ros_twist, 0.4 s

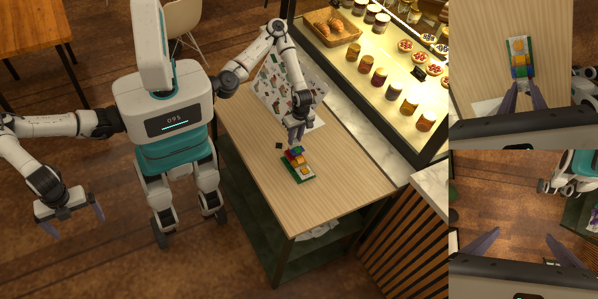R 365 -393 1149, 0 0 -100, 0 100 0, 128. L 202 499 919, 0 1 -100, 2 -100 -1, 31. Base. Camera 977 -154 2146, -56 23 -80, 40 92 -2

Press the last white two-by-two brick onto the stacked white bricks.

right_twist: {linear: {x: 0.000, y: 0.000, z: 0.000}, angular: {x: 0.00, y: 0.00, z: 0.00}}
right_gripper: {position: 0.128}
left_twist: {linear: {x: 0.000, y: 0.000, z: 0.015}, angular: {x: -0.01, y: 0.00, z: -0.02}}
left_gripper: {position: 0.044}
cmd_vel: {linear: {x: 0.000, y: 0.000}, angular: {z: 0.000}}
